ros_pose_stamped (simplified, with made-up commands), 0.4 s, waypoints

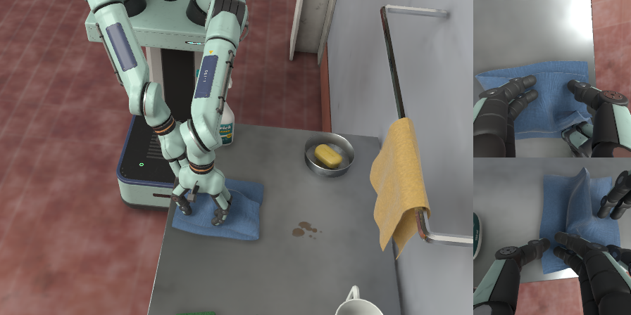R 699 200 917, 12 49 -86, 99 -11 8, 6, tips 0 -15 177, 15 14 178, -15 13 178. L 826 226 918, 8 2 -100, -13 -99 -3, 56, tips 0 40 176, 15 -38 178, -15 -39 178. Camera 1562 323 2033, -64 -2 -77, -8 100 5
right_pose: {position: {x: 0.6988, y: 0.2001, z: 0.9167}, orientation: {x: -0.714, y: -0.650, z: -0.218, w: 0.145}}
right_gripper: {position: 0.0057}
right_thumb: {thumb_x: 0.0000, thumb_y: -0.0148, thumb_z: 0.1767}
right_index: {index_x: 0.0152, index_y: 0.0136, index_z: 0.1781}
right_middle: {middle_x: -0.0152, middle_y: 0.0133, middle_z: 0.1780}
left_pose: {position: {x: 0.8256, y: 0.2260, z: 0.9176}, orientation: {x: -0.997, y: 0.066, z: -0.041, w: 0.012}}
left_gripper: {position: 0.0560}
left_thumb: {thumb_x: 0.0000, thumb_y: 0.0399, thumb_z: 0.1764}
left_index: {index_x: 0.0152, index_y: -0.0384, index_z: 0.1782}
left_middle: {middle_x: -0.0152, middle_y: -0.0389, middle_z: 0.1784}

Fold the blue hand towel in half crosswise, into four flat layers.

right_pose: {position: {x: 0.6997, y: 0.1995, z: 0.9085}, orientation: {x: -0.714, y: -0.650, z: -0.219, w: 0.145}}
right_gripper: {position: 0.0059}
right_thumb: {thumb_x: 0.0000, thumb_y: -0.0155, thumb_z: 0.1770}
right_index: {index_x: 0.0152, index_y: 0.0139, index_z: 0.1782}
right_middle: {middle_x: -0.0152, middle_y: 0.0137, middle_z: 0.1781}
left_pose: {position: {x: 0.8253, y: 0.2250, z: 0.9104}, orientation: {x: -0.997, y: 0.065, z: -0.042, w: 0.012}}
left_gripper: {position: 0.0559}
left_thumb: {thumb_x: 0.0000, thumb_y: 0.0397, thumb_z: 0.1764}
left_index: {index_x: 0.0152, index_y: -0.0383, index_z: 0.1782}
left_middle: {middle_x: -0.0152, middle_y: -0.0390, middle_z: 0.1783}
